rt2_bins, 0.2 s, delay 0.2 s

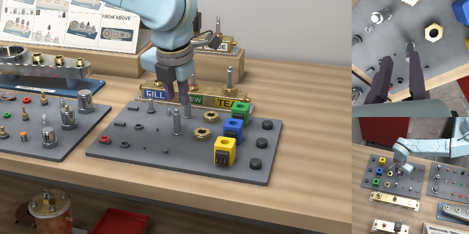R 525 -409 90, 17 -6 -98, -35 -94 -1, 26. Camera -237 -680 496, 82 31 -49, 34 -94 -3

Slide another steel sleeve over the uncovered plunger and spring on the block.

0 127 128 128 128 128 128 163
